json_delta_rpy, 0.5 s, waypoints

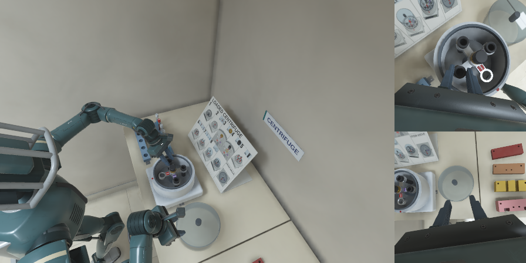R 409 -263 250, 50 0 -87, -1 -100 0, 43. L 535 64 145, 26 -42 -87, -85 -52 0, 28. Base. Camera 300 -518 1050, 37 55 -75, 85 -52 3

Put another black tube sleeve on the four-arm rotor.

{"left": {"position": {"x": 0.0, "y": -0.1, "z": -5.5}, "grip": 0.00}, "base": {"forward": 0.2, "left": 0.0, "turn_left": 0.0}}
